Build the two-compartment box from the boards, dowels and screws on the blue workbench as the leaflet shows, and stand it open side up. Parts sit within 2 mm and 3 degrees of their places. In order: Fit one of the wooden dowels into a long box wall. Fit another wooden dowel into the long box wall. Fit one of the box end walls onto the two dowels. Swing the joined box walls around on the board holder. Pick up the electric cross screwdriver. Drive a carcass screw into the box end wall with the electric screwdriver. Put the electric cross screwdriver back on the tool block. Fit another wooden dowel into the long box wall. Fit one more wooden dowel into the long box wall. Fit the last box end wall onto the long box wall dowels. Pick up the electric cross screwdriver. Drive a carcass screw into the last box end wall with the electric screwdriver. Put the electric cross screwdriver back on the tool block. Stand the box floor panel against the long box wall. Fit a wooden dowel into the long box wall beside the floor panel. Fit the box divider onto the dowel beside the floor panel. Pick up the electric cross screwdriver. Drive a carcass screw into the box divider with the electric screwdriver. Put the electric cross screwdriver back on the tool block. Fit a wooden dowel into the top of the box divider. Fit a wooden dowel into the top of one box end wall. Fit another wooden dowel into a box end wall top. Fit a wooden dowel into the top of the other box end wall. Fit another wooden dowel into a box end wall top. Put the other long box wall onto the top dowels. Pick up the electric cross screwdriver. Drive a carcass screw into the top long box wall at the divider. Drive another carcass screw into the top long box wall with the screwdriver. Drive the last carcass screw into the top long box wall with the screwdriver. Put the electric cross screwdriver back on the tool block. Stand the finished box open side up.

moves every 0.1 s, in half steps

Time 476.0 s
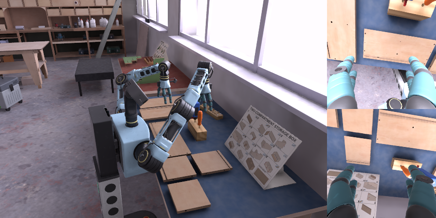C525 R554640567500600500462500593112t519434631i519566631m481566631r481434631e521621509 L500654626500600500538501407112t519566631i519434631m481434631r481566631e431629639

R497500496 L499498497t500499500i500501500m500501500r500499500
R515504497507500488500 L514502512499504497500t500488500i500512500m500512500r500488500
R539512496514500471500 L537506536498508492500t500488500r500488500e526518514
R559520491523496453500 L560516569497512489500t500489500i500511500m500511500r500489500e540530522
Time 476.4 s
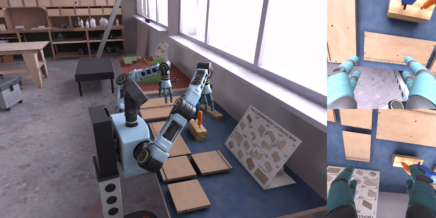C525 R557640567506600502462500593112t519434631i519566631m481566631r481434631e522620505 L502654628501600500536500407098t519556631i519443632m481443632r481557632e432630640

R565524490531492444500 L577528597496516486500t500489500i500511500m500511500r500489500
R559526484535488439500 L580544616498516487500t500489500i500511500m500511500r500489500
R546526482538484439500e505468361 L572556628500516488500t500489500i500511500m500511500r500489500
R536528476540480440500e498478362 L557570634501512489500t500489500i500511500m500511500r500489500
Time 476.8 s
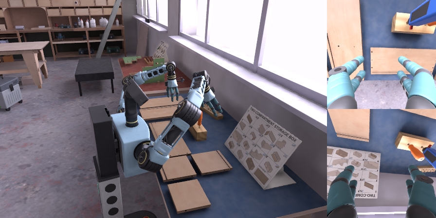C525 R569645566540589523456497590112t519434631i519566631m481566631r481434631e525613484 L516662648507600496527494404070t519542631i519456631m481456631r481544631e440635643

R529532472541476442500e499492368 L543580635504510493500t500489500i500511500m500511500r500489500
R523536469543472446500e514516369 L525590634505508496500t500489500i500511500m500511500r500489500
R519538469543468450500e531542371 L511598631506508501500t500488500i500512500m500511500r500488500
R513534473545464454500e536562379 L493602626507506504500t500488500i500512500m500512500r500488500
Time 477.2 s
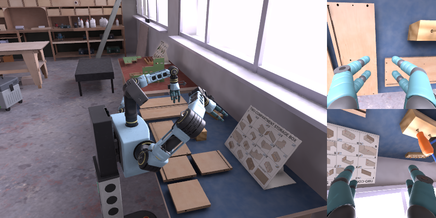C525 R574651562559564548441493581112t519434631i519566631m481566631r481434631e526613463 L521676670508600496522494403042t519527632i519469632m481469632r481531632e446639645

R507528479547460460500 L480606621508504507500t500487499i500513499m500512499r500487499
R498518483548456467500 L467602607509504509500t500494499i500513499m500513499r500487499
R489510487547450473500 L461592593509504509500t500495500i500506500m500506500r500494500e516544513
R483500486542446477500 L461574572507502508500i500505500m500505500r500495500e509542512
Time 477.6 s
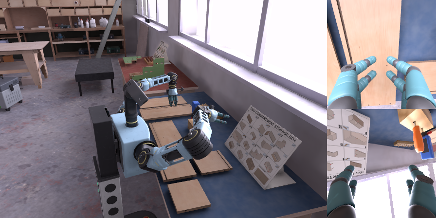C525 R574653561553537576422487561112t519434631i519566631m481566631r481434631e531626445 L516693688503600498519498402021t519518631i519481631m481481631r481519631e450646647

R479492484538440480500e505568428 L467556553505502507500t500495498i500508497m500508497r500492497e509536509
R475490479527440483500e476514453 L476536532t500481491i500529486m500529486r500471486
R479484472520444484500e450458479 Lt500493498i500510497m500510497r500490497
R482480465513450484500e454456489 L493506505t500506503i500493503m500493503r500507503
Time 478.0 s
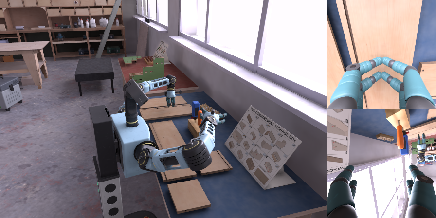C525 R570652559530521593407487533112t519434631i519566631m481566631r481434631e529631435 L513699693500600499519499402000t519508627i519495626m481494627r481506627e451650648

R487486452503452486500e471486482
R490504440487452486500e488516473 Lt500506502
R495522422474454486500e494528469
R504534400458458484500e491530466
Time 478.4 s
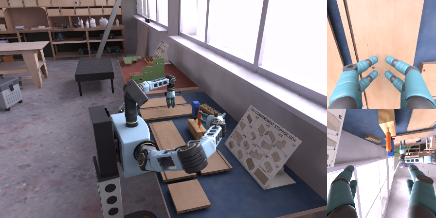C525 R567651551506521598400496507112t519434631i519566631m481566631r481434631e525631431 L513699693500600500519500402015t519516631i519485631m481484631r481515631e451651648

R511542379447464485500e489528466
R518550362435474485500e486528467
R521550352431484485500e487530470
R520546349425492487500e490534472
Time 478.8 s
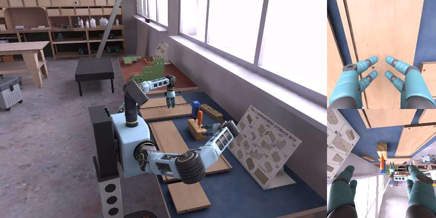C525 R568661527492554584401504488112t519434631i519566631m481566631r481434631e522637425 L513699693500600500519500402016t519516631i519484631m481484631r481515631e451650648

R519540349425498487500e495536477
R513532350424504488500e497536480
R506522351424508488500e500534484
R499512351426512489500e500532487
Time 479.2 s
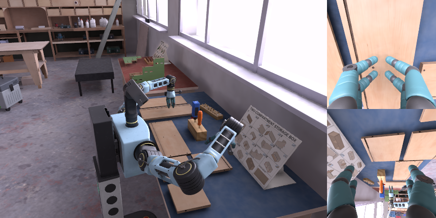C525 R570667502497583555401504487112t519434631i519566631m481566631r481434631e521645420 L513699693500600500519500402016t519516631i519484631m481484631r481515631e451651648

R494502356426514489500e502524492
R489494369432514490500e502514496
R487486386440514493500e501506498
R488484414451512494500e504500502
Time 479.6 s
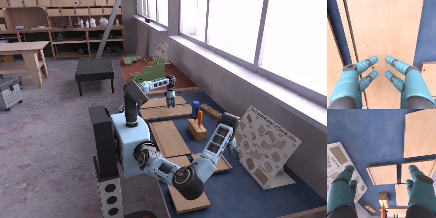C525 R569667480504597522400506494112t519434631i519566631m481566631r481434631e521649418 L513699693500600500519500402016t519516631i519484631m481484631r481515631e451650648

R491486438463510496500e505500503
R492490464e504496505
hold
R498496495496500500500
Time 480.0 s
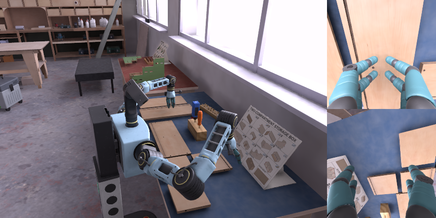C525 R568666474506599510400507497112t519434631i519566631m481566631r481434631e521649418 L513699693500600500519500402016t519516631i519484631m481484631r481515631e451650648

hold
hold
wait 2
R496498498 L497498496
hold
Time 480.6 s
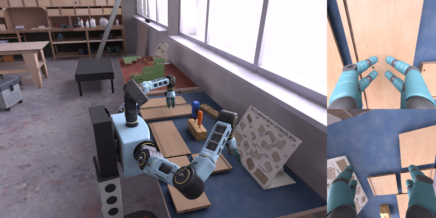C525 R568666473506599509400506496112t519434631i519566631m481566631r481434631e521649418 L513699693500600500519500402016t519516631i519484631m481484631r481515631e451650648

hold
L496498498
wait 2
R498498499 L498498499
R498490499e502490501 L498488499e504490500
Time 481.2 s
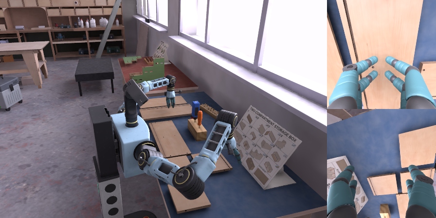C525 R568666473506599509400507496112t519434631i519566631m481566631r481434631e521649418 L512699693500600500519500402016t519516631i519484631m481484631r481515631e450650648

R498474499e502474501 L498474499e504474500
R498456499e502456501 L498454499e504456500
R496440498e501442503 L496438498e505444498
R496436498e503440504 L497434496e505444498
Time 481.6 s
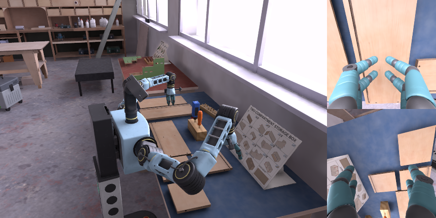C525 R568658473506599509400506496112t519434631i519566631m481566631r481434631e521643418 L512691693500600500519500402016t519516631i519484631m481484631r481515631e450645648

R498440499e503444504 L499440497e505446498
R498442499e504446502 L499444497e505448498
R498448499e502448501 L498448499e505448498
R498450499e500450500 L498450499e504450500
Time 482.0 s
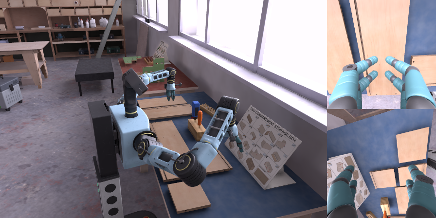C525 R568650473506599509400506496112t519434631i519566631m481566631r481434631e521634419 L512683693500600500519500402016t519516631i519484631m481484631r481515631e451636648

R498450499e500450500 L498450499e504450500
R498452499e500450500 L498452499e504450500
R498462499e499454497 L498460499e502454501
hold
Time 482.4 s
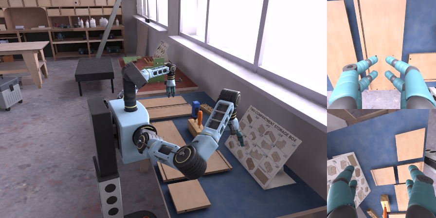C525 R568642474506599509400507496112t519434631i519566631m481566631r481434631e521626418 L513675693500600500519500402016t519516631i519484631m481484631r481515631e451628648

R498490499
hold
hold
B500501499
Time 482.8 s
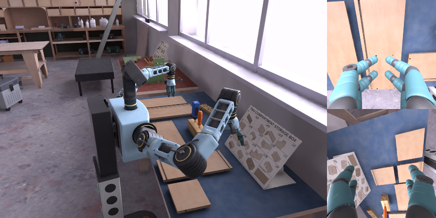C525 R568642474506599509400507496112t519434631i519566631m481566631r481434631e521625418 L513674693500600500519500402016t519516631i519484631m481484631r481515631e450626648

B500506495
R496498498 B500515487
B500526477
B500536468
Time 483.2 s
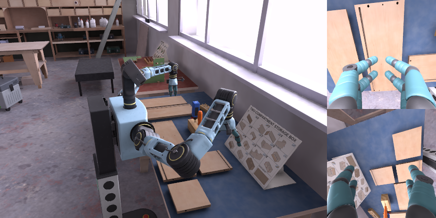C525 R563642474506599509400506501112t519434631i519566631m481566631r481434631e515625421 L518674696500600500514500401016t519516631i519484631m481484631r481515631e453626653

B500544460
B500552454
B501558449
B502562445
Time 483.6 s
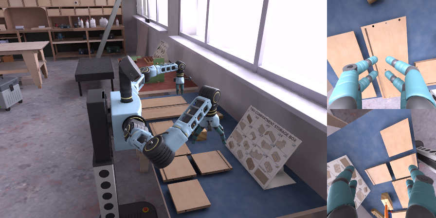C525 R547641480508599508401507515112t519434631i519566631m481566631r481434631e494625432 L533674706500600500500500400016t519516631i519484631m481484631r481515631e462626670

B502565442
B502566441
B502565441
B501563444
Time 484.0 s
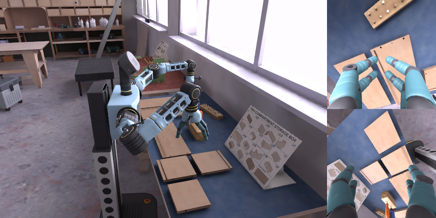C525 R530641489509599506405507531112t519434631i519566631m481566631r481434631e470625451 L555674714500600500483500401016t519516631i519484631m481484631r481515631e479626691

B501559448
B501553453
B501545459
B500536467
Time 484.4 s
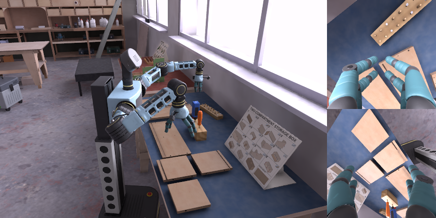C525 R518641499510599505410507543112t519434631i519566631m481566631r481434631e452625469 L572675718500600500471500404016t519516631i519484631m481484631r481515631e495626706

L497496494 B500527476
B500517485
hold
hold
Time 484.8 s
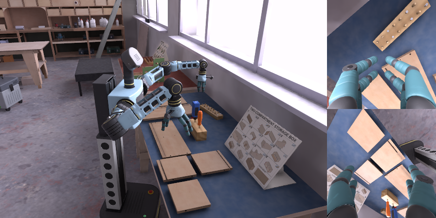C525 R515641501510599505412507547112t519434631i519566631m481566631r481434631e446625476 L577675719500600500467500406016t519516631i519484631m481484631r481515631e500626710

hold
hold
hold
L498506504
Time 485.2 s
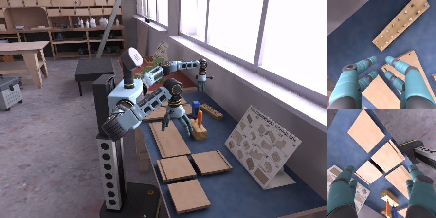C525 R515641500510599505412507547112t519434631i519566631m481566631r481434631e447625476 L577674718500600500467500406016t519516631i519484631m481484631r481515631e500626710

L498534499
L497568496
L496596495
L496606495
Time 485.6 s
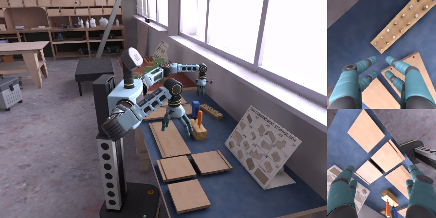C525 R515641501510599505412507547112t519434631i519566631m481566631r481434631e447625476 L577683718500600500467500406016t519516631i519484631m481484631r481515631e500629711

L496594498
L496572498
L496542498
hold
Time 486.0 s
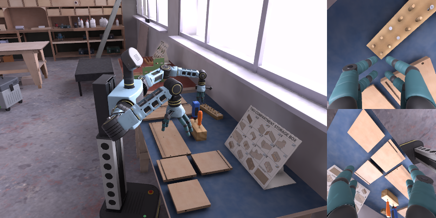C525 R515641501510599505412507547112t519434631i519566631m481566631r481434631e447625476 L577697718500600500467500406016t519516631i519484631m481484631r481515631e500633712

hold
L498500499
hold
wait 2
L498514499500502500500
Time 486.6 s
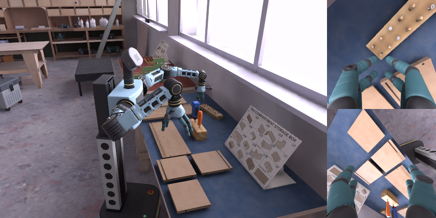C525 R515641501510599505412507547112t519434631i519566631m481566631r481434631e447625476 L577697718500600500467500406016t519516631i519484631m481484631r481515631e500634712

L500528500
L500536500
L499532502
L497528501
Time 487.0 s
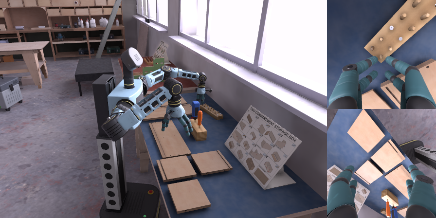C525 R515641501510599505412507547112t519434631i519566631m481566631r481434631e447625476 L577702718500600500466500406016t519516631i519484631m481484631r481515631e501635712

L497522501
L496516500
hold
hold
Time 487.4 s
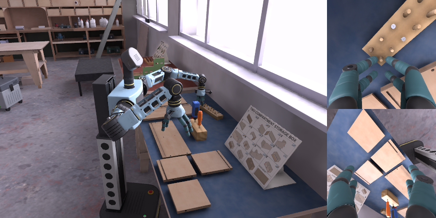C525 R515641501510599505412507547112t519434631i519566631m481566631r481434631e447625476 L577706718500600500466500406016t519516631i519484631m481484631r481515631e501636712

L498498499
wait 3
Lt500495500i500504500m500504500r500496500
hold
Lt500495500i500504500m500504500r500496500
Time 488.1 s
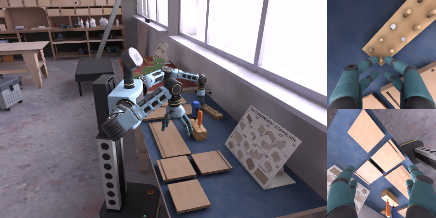C525 R515641501510599505412507547112t519434631i519566631m481566631r481434631e447625476 L577706718500600500466500406010t519513631i519487631m481486631r481513631e501636712

Lt500495500i500504500m500504500r500496500
Lt500495500i500504500m500504500r500496500
Lt500501500i500499500m500504500r500496500
Lt500501500m500504501r500496501
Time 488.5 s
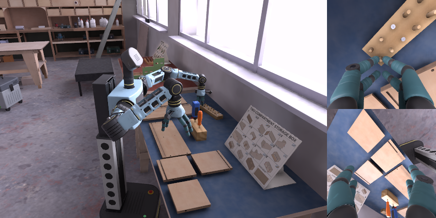C525 R515641501510599505412507547112t519434631i519566631m481566631r481434631e447625476 L577706718500600500466500406005t519509632i519488631m481490631r481509631e501636712

Lm500504500r500496500
Lt500499500i500501500r500498500
Lt500495498i500507498m500505497r500495497
Lt500494498i500508498m500506497r500494497
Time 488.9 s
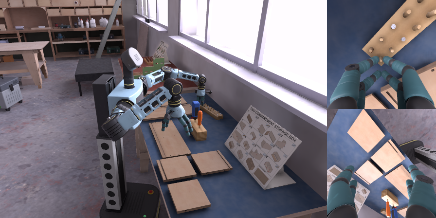C525 R515641501510599505412507547112t519434631i519566631m481566631r481434631e447625476 L577706718500600500466500406005t519510631i519488631m481493631r481506631e501636712

hold
hold
Li500507497
hold
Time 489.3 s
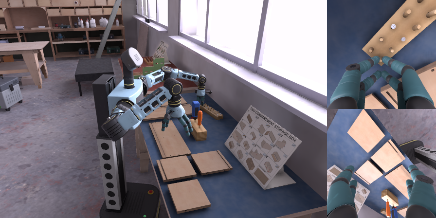C525 R515641501510599505412507547112t519434631i519566631m481566631r481434631e447625476 L577706718500600500466500406004t519509631i519489631m481493631r481506631e501636712

hold
Lt500498499i500503499m500503499r500497499
Lt500499500i500499500m500499500r500499500
Lt500502500i500498500m500498500r500502500
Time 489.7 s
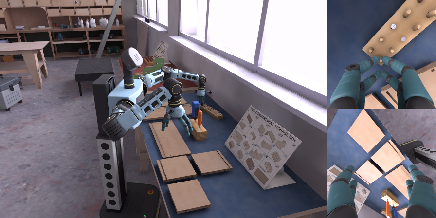C525 R515641501510599505412507547112t519434631i519566631m481566631r481434631e447625476 L577706718500600500466500406005t519509631i519488631m481493631r481506631e501636712

Lt500504500i500496500m500496500r500504500
Lt500507500i500494500m500493500r500509500
Li500496500m500493500
Li500499500
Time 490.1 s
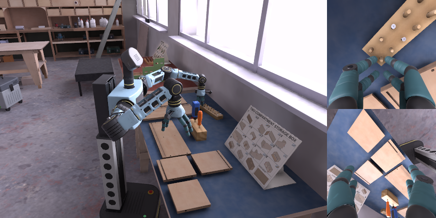C525 R515641501510599505412507547112t519434631i519566631m481566631r481434631e447625476 L577706718500600500466500406016t519515631i519483631m481487631r481513631e501636712

Lt500501500
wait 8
L496500500
hold
hold
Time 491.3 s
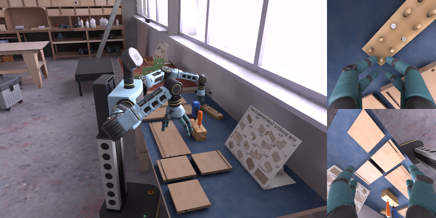C525 R515641501510599505412507547112t519434631i519566631m481566631r481434631e447625476 L577706718500600500466500406017t519516631i519484631m481484631r481516631e501636712

hold
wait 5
Lt500495500i500505500m500505500r500495500
hold
Lt500495500i500505500r500495500
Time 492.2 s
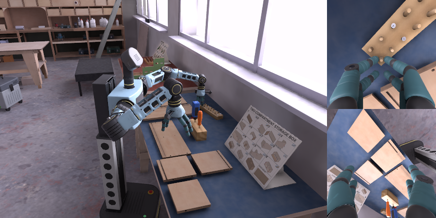C525 R515641501510599505412507547112t519434631i519566631m481566631r481434631e447625476 L577706718500600500466500406009t519512631i519487631m481488631r481512631e501636712

Lt500494500i500506500m500505500r500495500
Lt500495500i500505500m500505500r500495500
Lt500500499i500501499r500495500
Lm500505500r500496500
